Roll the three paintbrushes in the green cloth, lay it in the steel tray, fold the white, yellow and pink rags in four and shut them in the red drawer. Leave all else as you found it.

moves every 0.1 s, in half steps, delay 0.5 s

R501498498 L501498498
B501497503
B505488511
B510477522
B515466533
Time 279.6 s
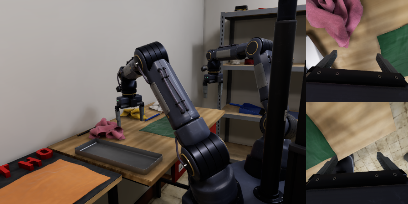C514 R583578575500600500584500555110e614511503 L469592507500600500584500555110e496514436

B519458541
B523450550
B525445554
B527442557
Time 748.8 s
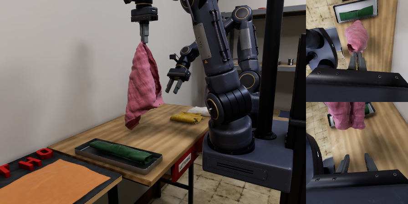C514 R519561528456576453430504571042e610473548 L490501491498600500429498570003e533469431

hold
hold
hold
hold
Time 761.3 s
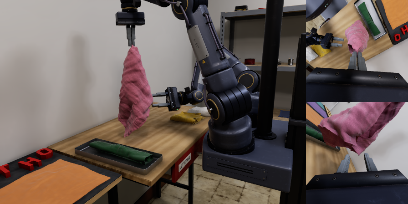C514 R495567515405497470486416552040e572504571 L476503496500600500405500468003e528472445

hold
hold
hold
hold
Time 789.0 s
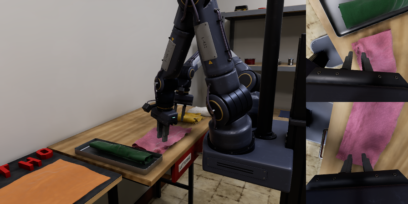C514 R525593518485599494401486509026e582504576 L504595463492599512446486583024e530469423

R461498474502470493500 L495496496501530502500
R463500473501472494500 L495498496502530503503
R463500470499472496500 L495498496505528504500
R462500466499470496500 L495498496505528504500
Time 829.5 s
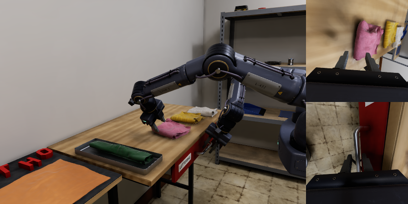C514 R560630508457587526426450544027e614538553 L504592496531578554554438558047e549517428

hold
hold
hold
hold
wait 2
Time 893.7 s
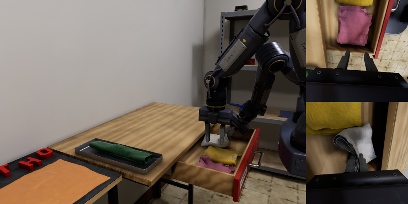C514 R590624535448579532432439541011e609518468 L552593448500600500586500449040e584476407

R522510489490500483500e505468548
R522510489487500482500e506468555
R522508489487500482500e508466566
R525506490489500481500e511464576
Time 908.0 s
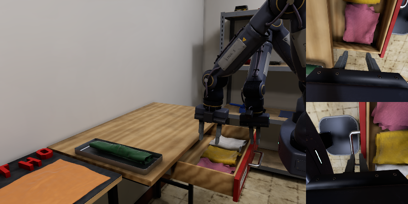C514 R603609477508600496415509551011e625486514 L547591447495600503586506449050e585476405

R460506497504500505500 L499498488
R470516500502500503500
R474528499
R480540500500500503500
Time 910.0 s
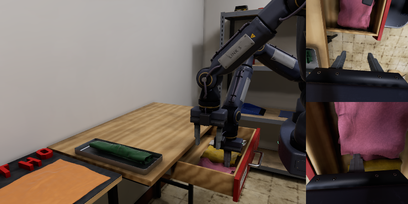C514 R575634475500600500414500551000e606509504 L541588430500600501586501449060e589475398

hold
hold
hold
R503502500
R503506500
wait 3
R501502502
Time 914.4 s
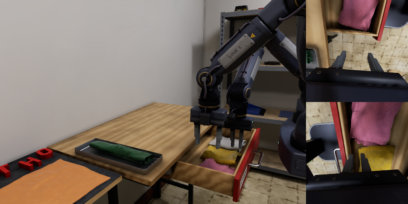C514 R583610474501600499414501551020e619491509 L541588431500600501586501449060e589475398

R555498504495500494500
R546498506497500492500
R535500507497500492500
R525514507
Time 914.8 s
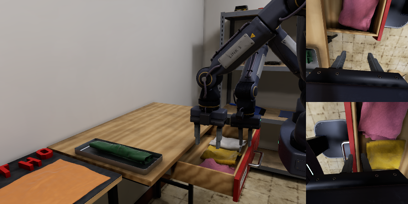C514 R595609474505600497414506551024e623488511 L542588431500600501586501449060e589475398

R518530507499500498503
R514544505
R510550503
R508548501
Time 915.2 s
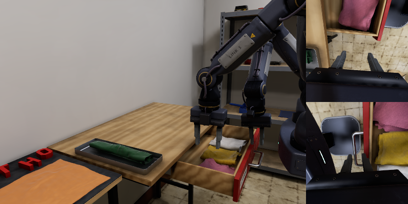C514 R607609476510599494415511551026e626485514 L541588431500600501586501449060e589475398

R506540498
R506536498
R506532498
R506530498
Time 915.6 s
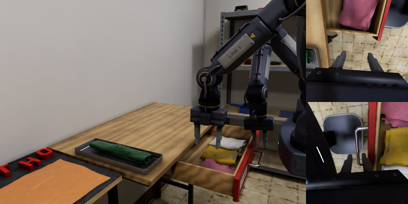C514 R611615477512599493415514551028e623488514 L541588431500600501586501449060e589475398

R506528498
R504516499
R503504500
hold
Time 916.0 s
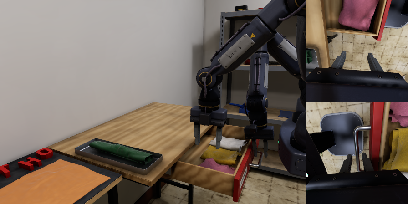C514 R612624476512599493415514551029e616494508 L541588431500600501586501449060e589475398

hold
R503498500500500500471
hold
hold
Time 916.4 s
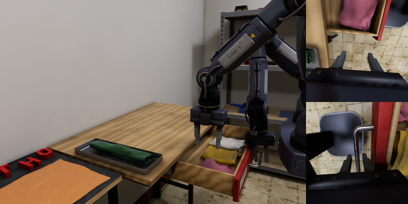C514 R612630476512599493415514551029e613498504 L541588431500600501586501449060e589475398

hold
hold
hold
hold
hold
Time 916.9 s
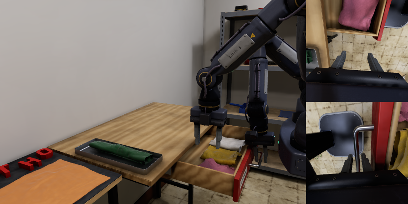C514 R612630476512599493415514551017e613498504 L541588431500600501586501449060e589475398

R501500502
R495500504500500503500
R489500508
R481500514501500504500
R473500520504500509500
R465500523508500514500 L501500502
R463500524509500516500
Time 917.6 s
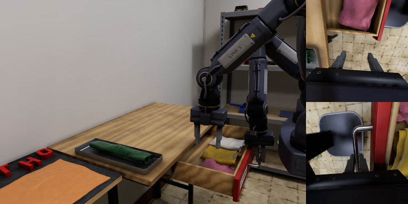C514 R612630476512599493415514551012e613498505 L542588431500600501586501449060e589475398

R457500526510500517500
R456500527510500517500
R452500530510500517500
R451500531510500517500
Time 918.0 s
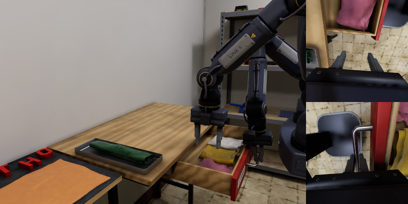C514 R610630478510599495415511551012e613498505 L542588430500600501586501449060e589475398

R449500532510500517500
R451500531509500516500
R448500531510500517500
R448500531509500519500
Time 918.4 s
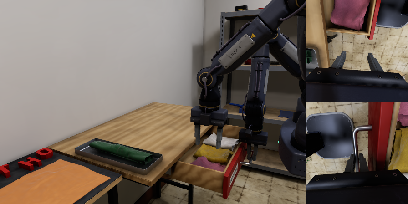C514 R603630482500600500414500552012e615496498 L542588430500600501586501449060e589475399

R451500528509498519500
R451500528509498516500
R451500528509500516500
R450500529507500517500
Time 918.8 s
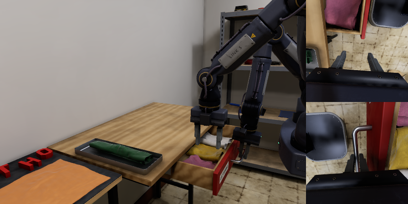C514 R595630487491599506415489551012e616495492 L542588431500600501586501449060e589475399

R451498528508500514500
R451498528508498514500
R451498528509498516500
R451498528509500516500
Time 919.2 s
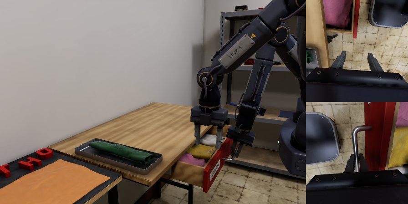C514 R587630492482598512416479550012e616496484 L542588431500600501586501449060e589475399

R450498527507500517500
R453498524506498515500
R458496523508498514500
R459498522508498514500
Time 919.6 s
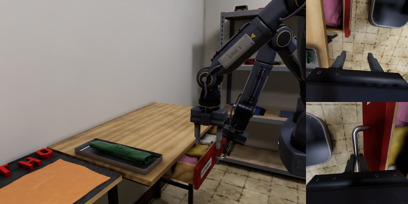C514 R579630497475595516418470549012e616499478 L542588431500600501586501449060e589475399

R463496520508500514500
R466496518507500512500
R467496516504498509500
R469496515503498508500
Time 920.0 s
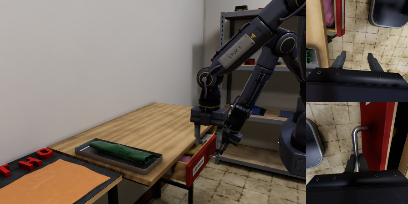C514 R572630501467592521421461548012e616503471 L542588431500600501586501449060e589475399

R469496515503498508500
R472496513503498508500
R474496512
R479496508502498506500
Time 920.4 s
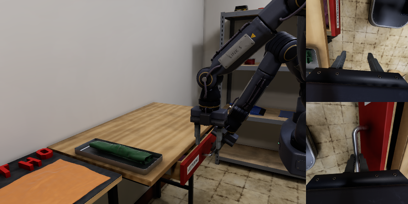C514 R567630504461589525424454546012e616509464 L542588430500600501586501449060e589475399

hold
hold
R484496505
R479496508
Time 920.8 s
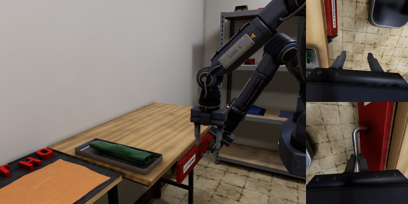C514 R564630506460588526425452545012e615510464 L542588431500600501586501449060e589475399

R475496510
R477496509
R480496507
hold
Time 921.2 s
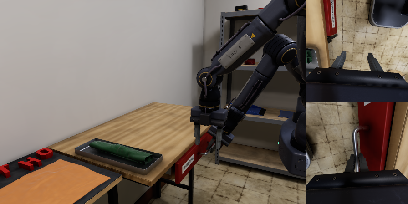C514 R563630507459588526425452545012e615511464 L542588431500600501586501449060e589475398

hold
hold
R485496503
R482496506
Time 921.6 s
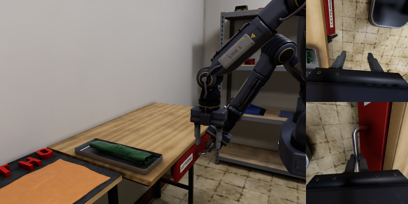C514 R561630508459587526425452545012e613511466 L542588431500600501586501449060e589475398

R480496507
R480496507
hold
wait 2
R484496505
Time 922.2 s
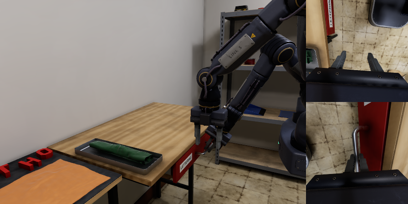C514 R560630508459587526425451545012e613511467 L542588431500600501586501449060e589475398

R482496506
R480496507
R479496508
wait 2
R488498504
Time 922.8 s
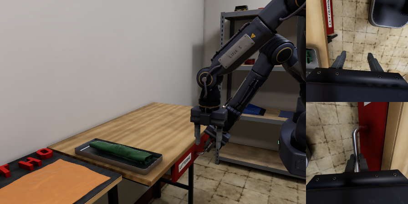C514 R560630509459587526425452545012e612511468 L542588431500600501586501449060e589475398

R497498500502498506516
R499498498
hold
hold
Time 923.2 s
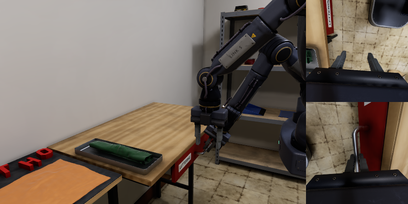C514 R560630509459588526425452545012e612510469 L542588430500600501586501449060e589475398

hold
hold
hold
hold
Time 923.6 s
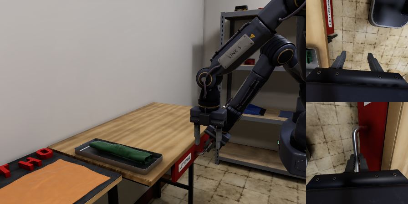C514 R560630509458587526426451545012e613511466 L541588431500600501586500449060e589475399

R509486496
R517472493
R520464490
R522462489
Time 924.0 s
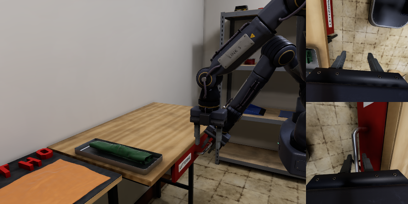C514 R559630509457586526426450544028e613512465 L541588431500600501586501449060e589475398

R522462489
R525460490499500498504
R532458499495502494500
R540456510491500487509
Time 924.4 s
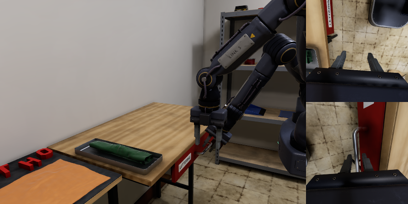C514 R561627508457586526426450544028e615509464 L541588431500600501586501449060e589475398

R553452525491500484500
R564448540491500484506e542424653
R571450550491500484500e556436665
R570452555491500484504e567452656
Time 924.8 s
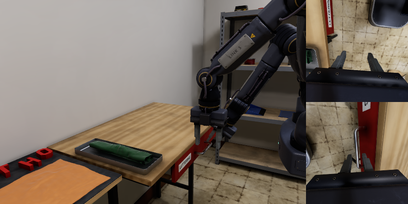C514 R566618505458587526425451544028e622497468 L542588431500600501586501449060e589475398

R567456555490500483500e573468637
R562460551489500485505e574480615
R554466547491500487500e570488585
R549470543495500489505e564492557
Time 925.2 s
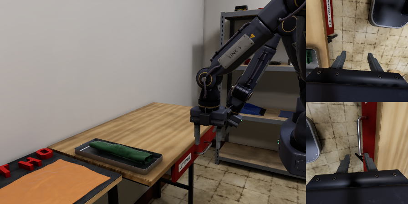C514 R576609510467592520421461547041e628483491 L541588431500600501586501449060e589475398

R545472541496500491500e558494542
R543472543496502491505
R542474541494502492500
R541474539494500492505
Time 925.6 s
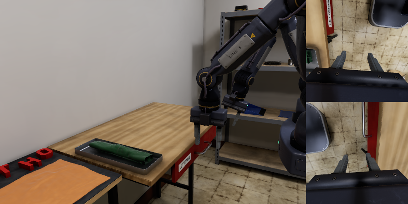C514 R590599522477597513417474549050e644475521 L542588431500600501586501449060e589475398

R538478539496500491500
R536480538496500491505
R532482541494500492500
R530484538494500492500
